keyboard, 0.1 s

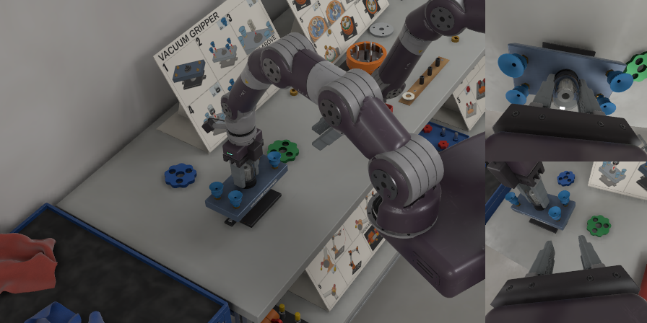R 86 1278 1463, -70 71 3, 5 1 100, 47. L -95 1334 1399, 0 100 0, 61 0 80, 43. Base. Camera 1432, -5 68 73, 100 8 0

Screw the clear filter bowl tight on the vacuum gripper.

L> z15
